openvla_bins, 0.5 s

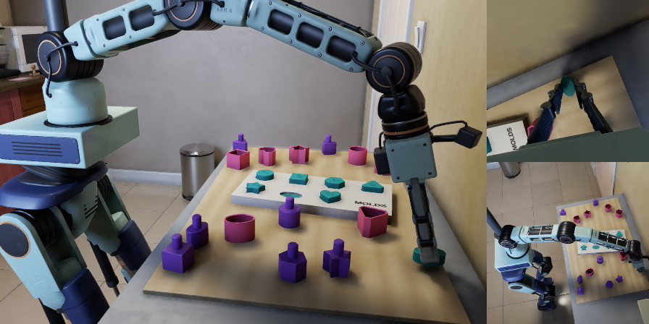R 290 128 662, 27 94 22, -32 31 -90, 29. Base. Camera 1251, -1 -95 -33

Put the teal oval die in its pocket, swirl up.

83 77 173 129 137 130 1 128 128 128
